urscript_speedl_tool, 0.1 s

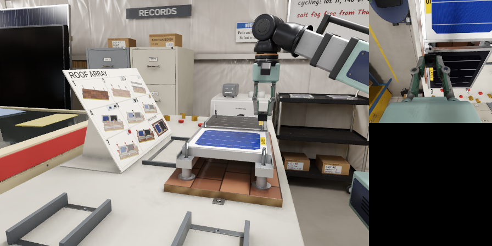R 232 129 748, 0 100 0, -97 0 26, 25. Base. Camera 1157, 0 22 98, 100 0 0

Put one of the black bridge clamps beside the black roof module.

speedl(in_tool([0.043, 0.001, 0.010, 0.00, 0.00, 0.00]), a=5)
rq_move(213)
set_base([0.000, 0.000, 0.00])
